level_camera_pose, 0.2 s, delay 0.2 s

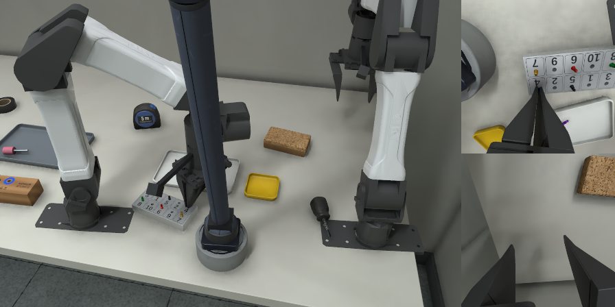R 307 525 840, -1 100 0, -100 -1 9, 75. L -91 613 565, 0 100 0, -72 0 69, 3. Camera 647, 0 64 76, 100 0 0
R577631460499600500400499509075 L477653391500600500428500569003

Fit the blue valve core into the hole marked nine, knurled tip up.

L477649391500600500428500569000
